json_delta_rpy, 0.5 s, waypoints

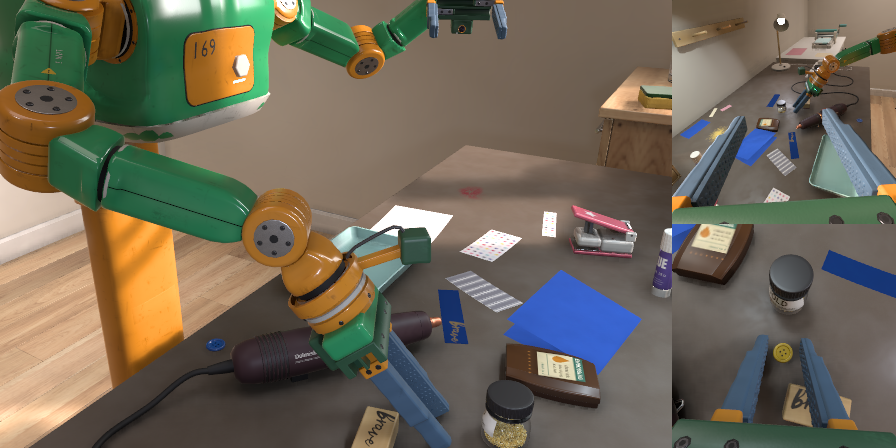R 529 -199 15, 55 25 -80, 41 -91 -1, 33. L 377 231 303, 40 -89 -22, -91 -41 0, 80. Camera 677 -622 398, -47 79 -40, 86 51 0

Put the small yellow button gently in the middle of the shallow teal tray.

{"right": {"position": {"x": -0.1, "y": 0.3, "z": 0.6}, "rotation": {"roll": -0.1, "pitch": 0.1, "yaw": 0.0}, "grip": 0.33}, "left": {"position": {"x": 0.1, "y": -0.1, "z": 0.0}, "rotation": {"roll": 0.0, "pitch": -0.1, "yaw": 0.0}}}
